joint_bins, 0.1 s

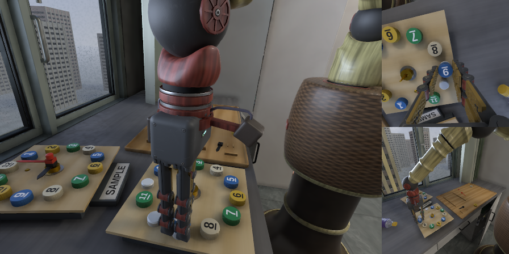R joints -60 46 25 62 0 47 58, 389 627 85, 0 0 -100, -4 100 0, 31. Torso joints 263. Base. Camera 300 835 334, 33 -86 -39, -92 -38 5

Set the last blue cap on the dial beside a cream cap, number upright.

128 129 128 127 128 128 127 55 128 128 128 128
